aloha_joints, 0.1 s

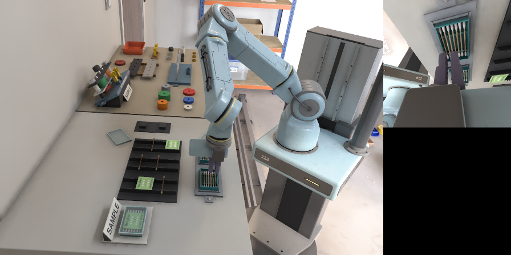R joints -122 -53 -104 119 -82 74 -12, 486 -59 59, 1 0 -100, 65 -76 1, 6. Torso joints 537. Camera 1060 328 639, -64 -54 -54, -67 74 5
[-2.127, -0.931, -1.812, 2.082, -1.436, 1.289, -0.201, 0.08, 0.537]

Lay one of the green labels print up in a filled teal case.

[-2.123, -0.924, -1.804, 2.075, -1.426, 1.297, -0.214, 0.64, 0.537]
